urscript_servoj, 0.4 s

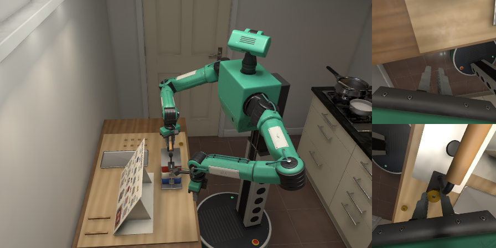R joints 58 31 -78 117 -117 98 152, 450 -75 185, 0 0 -100, 95 33 0, 25. L joints 104 78 -121 123 83 -74 12, 439 397 242, 0 0 -100, -55 -83 0, 14. Torso joints 828. Base. Camera 760 1292 1308, -23 -79 -57, -96 27 2
servoj([1.0170, 0.5350, -1.3580, 2.0396, -2.0341, 1.7026, 2.6602]) # right
rq_move(197) # right
servoj([1.8238, 1.3551, -2.1108, 2.1517, 1.4489, -1.2943, 0.2134]) # left
rq_move(222) # left
set_torso([0.828])
set_base([0.000, 0.000, 0.0000])

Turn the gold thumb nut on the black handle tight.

servoj([1.0174, 0.5300, -1.3611, 2.0372, -2.0344, 1.7027, 2.6551]) # right
rq_move(162) # right
set_base([0.000, 0.000, 0.0002])
